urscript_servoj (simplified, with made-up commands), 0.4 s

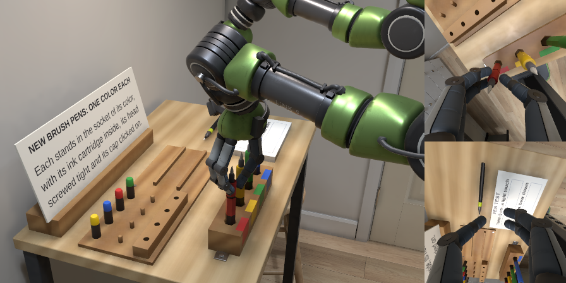R joints 19 2 99 23 -68 144, 525 -332 139, 0 0 -100, -97 -25 0, 30, tips 0 -24 145, 12 23 147, -12 23 146. L joints -18 -5 105 31 -107 81, 394 85 120, 8 13 -99, -56 -82 -15, 13, tips 0 16 145, 12 -14 147, -12 -15 147. Torso joints 822. Base. Camera 194 777 585, 29 -83 -47, -94 -33 1
right: servoj([0.3336, 0.0424, 1.7246, 0.3991, -1.1869, 2.5151])
right: rq_move(194)
right: set_thumb([0.000, -0.024, 0.145])
right: set_index([0.012, 0.023, 0.147])
right: set_middle([-0.012, 0.023, 0.146])
left: servoj([-0.3109, -0.0853, 1.8332, 0.5453, -1.8739, 1.4170])
left: rq_move(229)
left: set_thumb([0.000, 0.016, 0.145])
left: set_index([0.012, -0.014, 0.147])
left: set_middle([-0.012, -0.015, 0.147])
set_torso([0.822])
set_base([0.000, 0.000, 0.0000])

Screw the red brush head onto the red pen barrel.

right: servoj([0.3332, 0.0434, 1.7227, 0.3990, -1.1861, 2.5154])
left: servoj([-0.5435, -0.1109, 1.8506, 0.2070, -1.7298, 1.6393])
left: rq_move(255)
left: set_thumb([0.000, 0.010, 0.143])
left: set_index([0.012, -0.009, 0.145])
left: set_middle([-0.012, -0.011, 0.145])
set_base([0.000, 0.000, 0.0002])
